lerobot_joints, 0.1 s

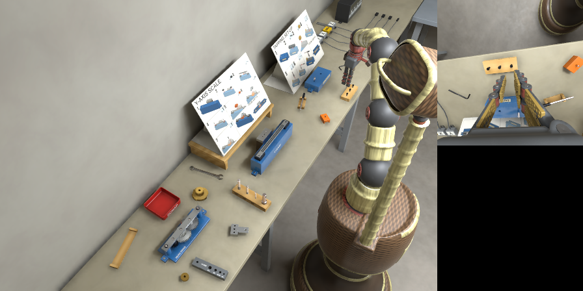R joints 65 30 12 79 1 53 -56, 324 -633 117, 5 -7 -100, 18 98 -6, 20. Torso joints 168. Base. Camera 13 1050 1472, 38 -54 -75, -86 -51 -7
{"j1.pos": 65.4, "j2.pos": 30.3, "j3.pos": 12.3, "j4.pos": 79.0, "j5.pos": 0.9, "j6.pos": 53.2, "j7.pos": -55.8, "grip.pos": 15, "t1.pos": 167.7, "forward.pos": 0.0, "left.pos": 0.0, "turn_left.pos": 0.0}

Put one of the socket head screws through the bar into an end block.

{"j1.pos": 65.5, "j2.pos": 33.9, "j3.pos": 12.1, "j4.pos": 76.4, "j5.pos": 0.3, "j6.pos": 56.4, "j7.pos": -61.1, "grip.pos": 15, "t1.pos": 167.8, "forward.pos": -0.1, "left.pos": -0.3, "turn_left.pos": 0.0}
